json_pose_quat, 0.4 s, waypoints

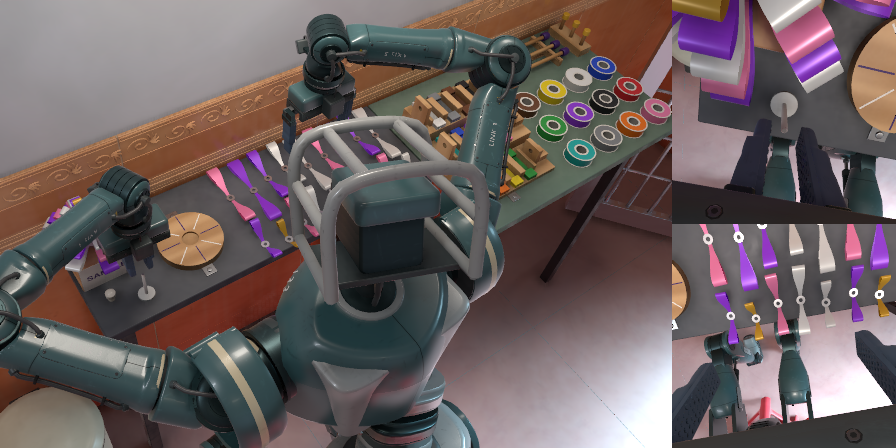R 375 -181 1030, 0 0 -100, 0 -100 0, 110. L 396 180 876, 1 0 -100, -5 -100 0, 22. Base. Camera -297 422 1943, 42 -44 -79, -61 -78 11
{"right": {"position": [0.375, -0.181, 1.030], "rotation": [0.000, -1.000, 0.000, 0.000], "gripper": 0.110}, "left": {"position": [0.396, 0.180, 0.876], "rotation": [0.000, 1.000, -0.027, 0.003], "gripper": 0.022}, "base": [0.000, 0.000, 0.000]}

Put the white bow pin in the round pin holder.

{"left": {"position": [0.392, 0.179, 0.845], "rotation": [0.000, 1.000, -0.029, 0.003]}}
